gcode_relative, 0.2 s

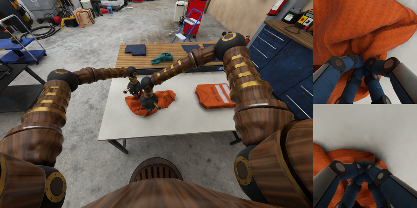R 562 9 119, 0 0 -100, 16 99 0, 0, tips 0 -10 179, 7 0 183, -1 10 181, -12 2 181. L 776 125 45, 0 0 -100, -1 100 0, 3, tips 0 10 180, 14 -2 180, -1 -13 183, -6 -1 182. Base. Head -5 55. Camera 111 -6 837, 57 -5 -82, -9 -100 0

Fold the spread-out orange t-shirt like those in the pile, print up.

T1 G91 G1 X7.0 Y-14.8 Z9.2 A-0.1 B0.1 C2.5 S0.0
T2 G91 G1 X-1.4 Y3.8 Z20.9 A0.0 B0.1 C0.0 S0.0
